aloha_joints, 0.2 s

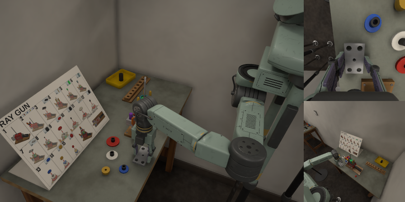R joints -102 94 92 121 87 87 67, 536 278 790, 0 0 -100, 100 8 0, 51. Torso joints 614. Base. Camera 244 870 1571, 33 -72 -61, -89 -45 6
[-1.783, 1.642, 1.603, 2.108, 1.526, 1.512, 1.168, 0.43, 0.614, 0.000, 0.000, 0.000]

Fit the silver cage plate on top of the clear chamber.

[-1.785, 1.665, 1.566, 2.107, 1.488, 1.532, 1.171, 0.38, 0.614, 0.000, 0.000, 0.000]
